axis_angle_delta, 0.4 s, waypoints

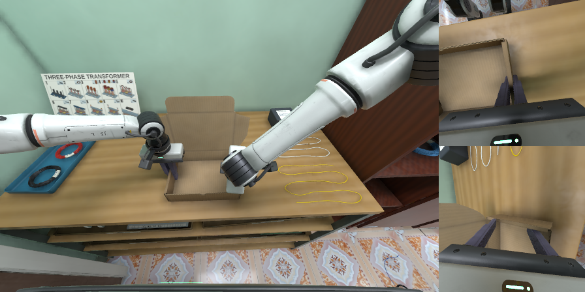R 462 -54 61, 54 -5 -84, -83 8 -54, 88. L 460 184 20, 0 -1 -100, -4 100 -1, 9. Base. Head 0 47. Camera 149 0 530, 68 0 -73, 0 -100 0

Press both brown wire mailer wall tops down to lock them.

right position: 0.0 -0.6 -2.2; rotation: -0.65 0.20 -0.73 0.4; gripper: 8.8
left position: 0.0 0.0 -0.2; rotation: -1.00 0.01 0.05 0.5; gripper: 0.7
base: 0.0 0.0 0.0
head: 0.0 -0.1
